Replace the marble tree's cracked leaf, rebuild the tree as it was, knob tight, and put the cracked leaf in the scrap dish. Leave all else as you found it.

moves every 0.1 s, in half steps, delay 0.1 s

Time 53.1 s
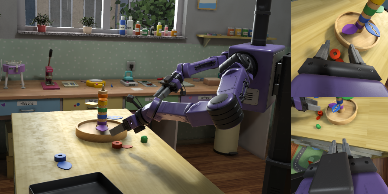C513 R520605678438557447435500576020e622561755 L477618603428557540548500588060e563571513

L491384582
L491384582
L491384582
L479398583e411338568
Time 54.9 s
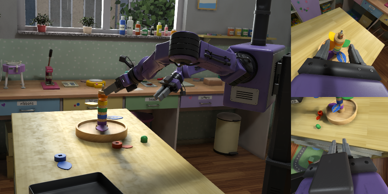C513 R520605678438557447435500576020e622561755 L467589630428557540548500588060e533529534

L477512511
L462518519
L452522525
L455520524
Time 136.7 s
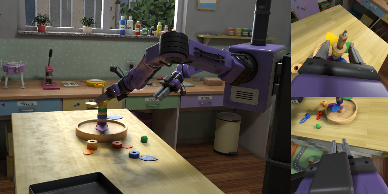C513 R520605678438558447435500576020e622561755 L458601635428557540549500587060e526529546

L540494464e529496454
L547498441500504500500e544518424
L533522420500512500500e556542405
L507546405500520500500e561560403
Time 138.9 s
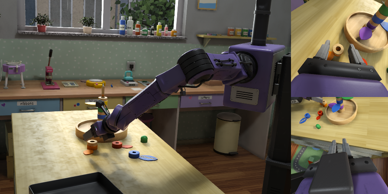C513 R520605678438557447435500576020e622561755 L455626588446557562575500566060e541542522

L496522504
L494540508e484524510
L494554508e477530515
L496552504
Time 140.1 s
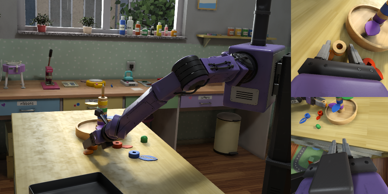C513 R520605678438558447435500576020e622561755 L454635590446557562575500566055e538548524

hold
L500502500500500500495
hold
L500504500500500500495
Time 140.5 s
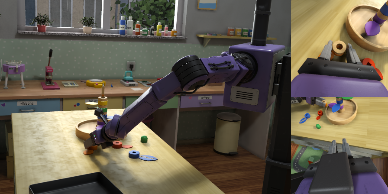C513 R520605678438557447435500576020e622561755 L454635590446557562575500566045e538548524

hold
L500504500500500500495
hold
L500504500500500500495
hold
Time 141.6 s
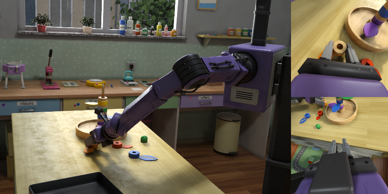C513 R520605678438558447435500576020e622561755 L454630590446557562575500566041e539545524

L498386517513494511500e534446481
L497384525509488509500e537454480
L498410526506488505500e529464486
L499442520e515472496
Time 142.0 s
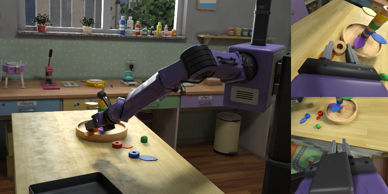C513 R520605678438557446435500576020e622561755 L454612593440550562572500570041e544537521

L498468513502494501500e505476503
L498480508e502476505
L500484509500496500500e498476508
L500484509e498476508
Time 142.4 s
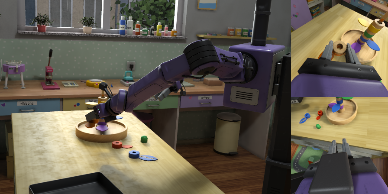C513 R520605678438558447435500576020e622561755 L454608595438549561570500572041e545534521

L500482509500496500500e497476510
L498482508e501476507
L499482502500496500500e497454519
L501482489500494500500e477396569
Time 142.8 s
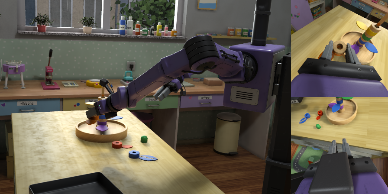C513 R520605678438558447435500576020e622561755 L454604596437549560568499573041e545530523

L501482494500494500500e453344644
L500476518499494502500e442332708
L502452546499490502500e464354723
L501426556499486502500e502378708
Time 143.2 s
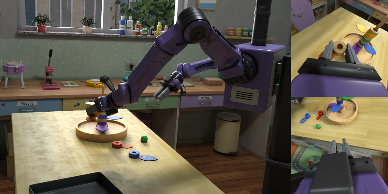C513 R520605678438558447435500576020e622561755 L454600597435549557566500575041e537506549

L500402554500480500500e541396689
L502394546500478500500e564414679
L500392545500478500500e579432675
L501400543499478502500e585454662
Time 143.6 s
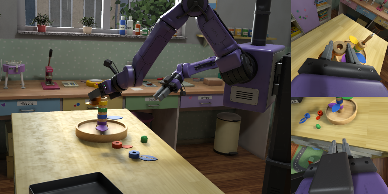C513 R520605678438558447435500576020e622561755 L454584605428549549556499583041e545491579

L499420538499482502500e575474633
L499442529e558488595
L499468515500494500500
hold
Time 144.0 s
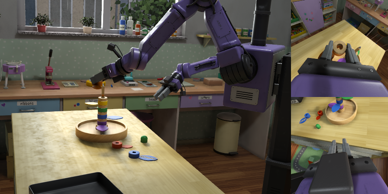C513 R520605678438557446435500576020e622561755 L454572610424549543550500587041e555488597

hold
hold
L500502500
hold
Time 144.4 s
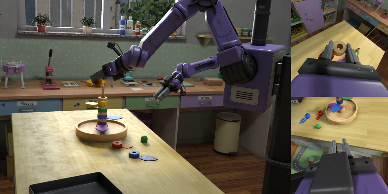C513 R520605678438558447435500576020e622561755 L454572610424549543549500587041e556488598

hold
hold
hold
L502502514
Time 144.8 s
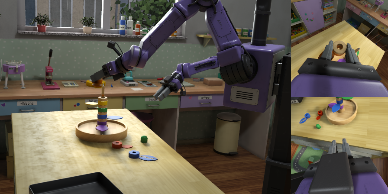C513 R520605678438558447435500576020e622561755 L454572610424549543549500587041e556488598

L505502531499500497500
L509504563498500495500
L512504588495500493500
L514506607494500490500
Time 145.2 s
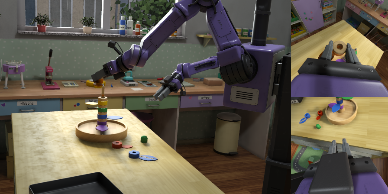C513 R520605678438558447435500576020e622561755 L455572618425551542549499587041e558488602

L514508612494500490500e525504535
L512518588495500491500e510504516
L509530558e496508512
L505538527e488510512
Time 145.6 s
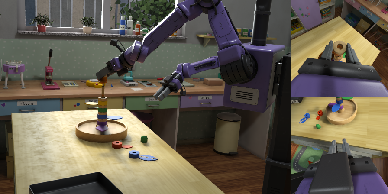C513 R520605678438557446435500576020e622561755 L457574634428556540549500587041e561490608

L502538510e486512511
L500536504e484510505
L502534501e484510505
L502538501e484514510
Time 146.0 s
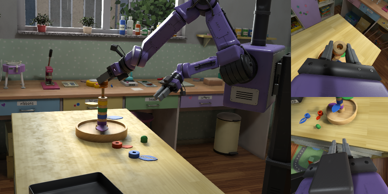C513 R520605678438558447435500576020e622561755 L457580635428557541549500587041e558492610

L501544498
L501554498
L500560500e473528523
L500554500e473522514
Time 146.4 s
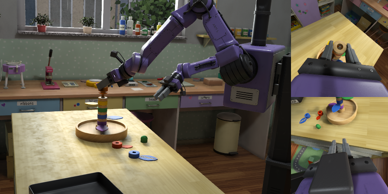C513 R520605678438557447435500576020e622561755 L457588635428557541549499587041e554496614

L500542500e477514502
Le488506496
hold
hold
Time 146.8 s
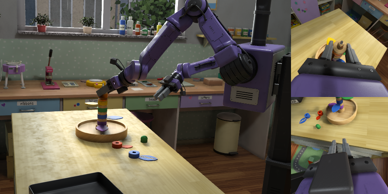C513 R520605678438558447435500576020e622561755 L457593635428557541549500587041e551498614

L500502500
hold
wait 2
L500502500500500500519
hold
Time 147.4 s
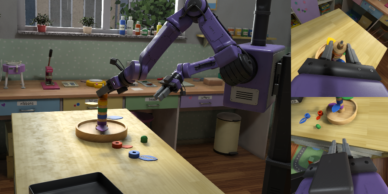C513 R520605678438557447435500576020e622561755 L457593635428557541549500587046e551498614

hold
hold
L504502497
L513498491
L529494483
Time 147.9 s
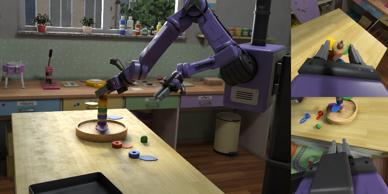C513 R520605678438557447435500576020e622561755 L458593635428557541549500587060e552498614

L549496464
L566508443e529476492
L567538424e503494495
L555568411498498499500e469516496
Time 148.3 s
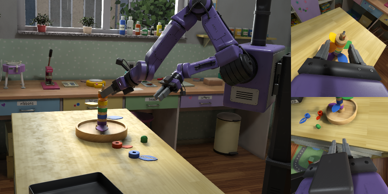C513 R520605678438557446435500576020e622561755 L467593627428556541549500587060e555495613

L542592405e440538495
L536602404
L537604402
L538602405e418584504
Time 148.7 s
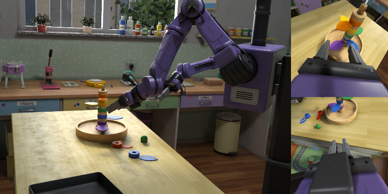C513 R520605678438558447435500576020e622561755 L473608612428557540549500587060e544503612

L535602410e422600513
L531602424e434618530
L521588448e455610533
L512570470e473588531
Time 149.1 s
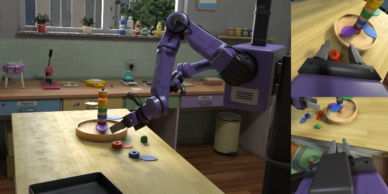C513 R520605678438558447435500576020e622561755 L478624598428557540549500587060e532521616

L505542489500498500500e489550522
hold
hold
hold
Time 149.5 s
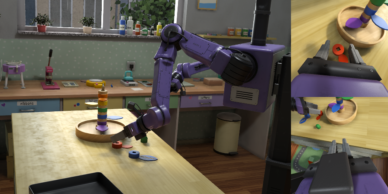C513 R520605678438557447435500576020e622561755 L479629597428557539548500588060e531528618

hold
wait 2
L496514500
L492524503
L491534505
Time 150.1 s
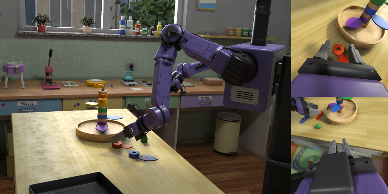C513 R520605678438557447435500576020e622561755 L479631597428557539548500588060e530529618

L494532504e496528507
L497524501
hold
L500506500
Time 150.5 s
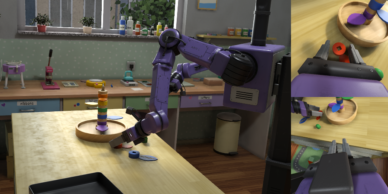C513 R520605678438557447435500576020e622561755 L478635597428557539548500588060e529533619

hold
L500502500500500500460
L500502500500500500460
L500502500500500500460
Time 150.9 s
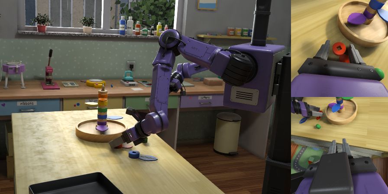C513 R520605678438557447435500576020e622561755 L478635597428557539548500588041e529533619

L500502500500500500490
L500502500500500500490
L500502500500500500490
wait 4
L500484500
L498464504
L492430516
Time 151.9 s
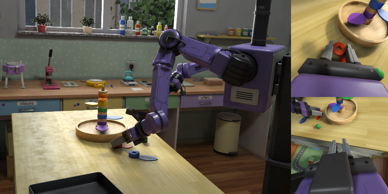C513 R520605678438558447435500576020e622561755 L478634598428557539548500588040e530531619

L489402530e556406517
L483380543e572376502
L480370550e583362481
L478366554e588358457
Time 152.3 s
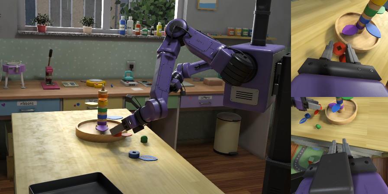C513 R520605678438557446435500576020e622561755 L476618602428557539548500588040e540514620

L477366556e596368449
L477364556e599378435
L479366556e600400438
L479368556e598418441
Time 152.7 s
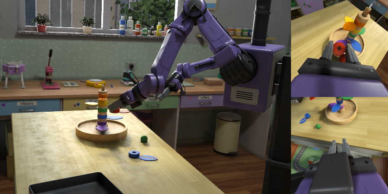C513 R520605678438557446435500576020e622561755 L472596611428557539548500588040e556494611

L479374552e590438448
L481398542
L486426529
L492460516
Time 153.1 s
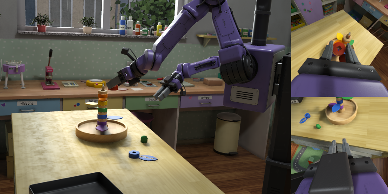C513 R520605678438557446434500576020e622561755 L469576620428557539548500588040e568485604

hold
hold
hold
hold
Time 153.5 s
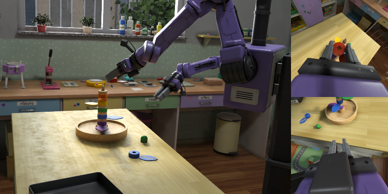C513 R520605678438557447435500576020e622561755 L468572621428557539548500588040e569485603

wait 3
L489502513
L479502530
L457502555
L443506575
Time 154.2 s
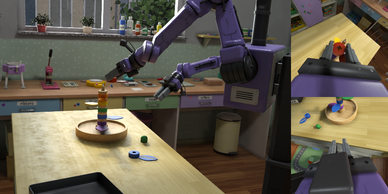C513 R520605678438557447435500576020e622561755 L466572624428557539548500588040e567486604

L445518571e457526524
L460530554500498500500e460524518
L480536528e470520516
L493534510e480516517
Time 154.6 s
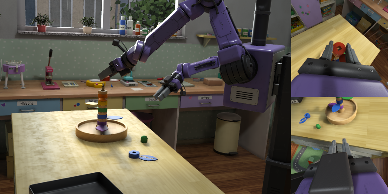C513 R520605678438558447435500576020e622561755 L458575634428558539547500588040e561490608

L499532502e486514515
L500532500e487512509
L500532500e485510504
L500532500e485510504
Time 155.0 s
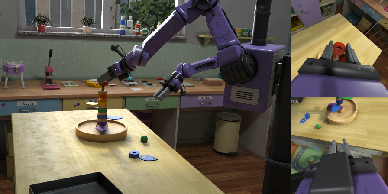C513 R520605678438557447435500576020e622561755 L458580635428557539547500588040e558492611

L500528500e487510505
L501524498
L501518498
hold
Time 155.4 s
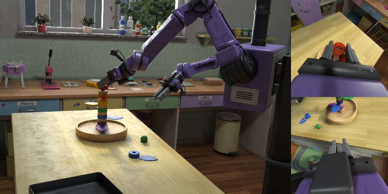C513 R520605678438558447435500576020e622561755 L457584635428557539547500588040e556494612

hold
L500502500
hold
hold
L500502500500500500520
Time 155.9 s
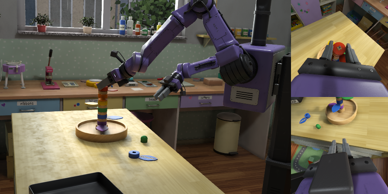C513 R520605678438557447435500576020e622561755 L457585635428557539547500588040e556494612

hold
hold
hold
L506500496
L518496491
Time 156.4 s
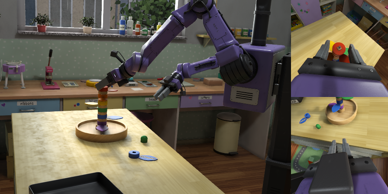C513 R520605678438557447435500576020e622561755 L457585635428557539547500588060e556494612

L539488479499500497492
L567480464498498495500
L584488457494496486500
L588508457489492477500
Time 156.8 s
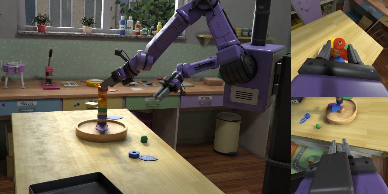C513 R520605678438557446435500576020e622561755 L466582630429560537546500589052e563490610

L580538464485488466500
L570564472485486459500
L562584477485486457500
L562592479486486455500
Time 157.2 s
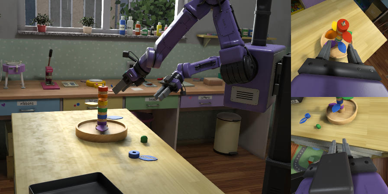C513 R520605678438557446435500576020e622561755 L478590625440575527540498592052e564485600

L562592479486486455500
L563590480486486455500
L563590480486488455500e425526434
L563590480486488455500e428534451
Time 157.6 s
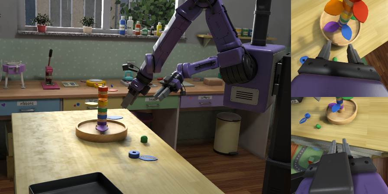C513 R520605678438557447435500576020e622561755 L488605621459590517531497595052e553487589

L564590483486488455500e429540463
L564588483485486457500e428546469
L564586483485486457500e432550475
L562584482486486460500e435554482
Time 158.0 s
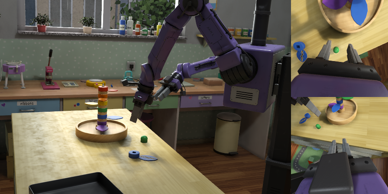C513 R520605678438557447435500576020e622561755 L499619618481598507524498597052e541495584

L554572484489488463500e446550487
L542554487491492473500e460540491
L526534493495494482500e474526494
L515518496e487512496
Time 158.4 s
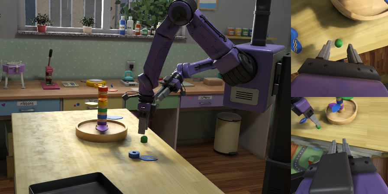C513 R520605678438558447435500576020e622561755 L506629616498600500518500598052e533502583

L505508498
hold
hold
hold
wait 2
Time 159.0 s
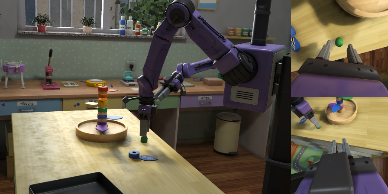C513 R520605678438557447435500576020e622561755 L507630616500600500517500599052e532503582

L500522500
L501540498
L501554498
L499552497
L498536499500500500500
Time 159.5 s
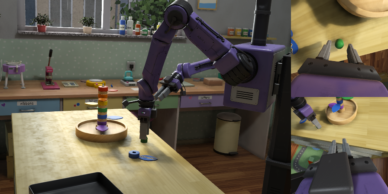C513 R520605678438558447435500576020e622561755 L507635616500600500517500599052e529507586

hold
hold
hold
L502502501500500500460
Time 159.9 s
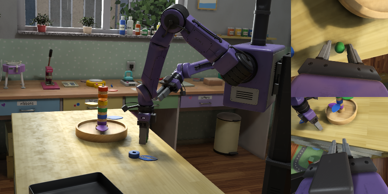C513 R520605678438557447435500576020e622561755 L507638616500600500517500598052e528508587

L502502501500500500460
L500502500500500500463
hold
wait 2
R487506491 L500486500
